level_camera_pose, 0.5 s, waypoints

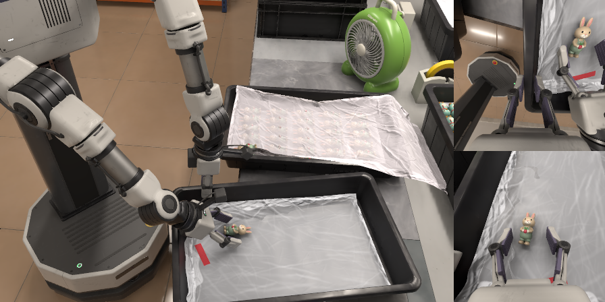R 7 864 590, 70 68 20, 28 0 -96, 64. L -54 817 686, -7 100 -1, 9 0 -100, 19. Camera 890, 0 71 71, 100 0 0
R502716398570568520528500404064 L487704422493600499509500400019

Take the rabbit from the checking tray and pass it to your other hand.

R502716398570568520528500404025 L487705422493600500508500400009
